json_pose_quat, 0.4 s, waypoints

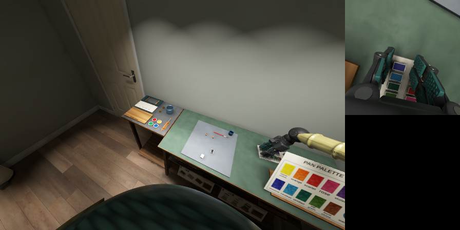R 769 -427 62, -1 28 -96, 100 3 -1, 44. Camera 127 29 825, 67 27 -69, 38 -93 0
{"arm": {"position": [0.769, -0.427, 0.062], "rotation": [0.104, -0.690, -0.709, -0.098], "gripper": 0.044}}

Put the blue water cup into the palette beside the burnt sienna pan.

{"arm": {"position": [0.801, -0.358, 0.107], "rotation": [0.104, -0.690, -0.710, -0.099]}}
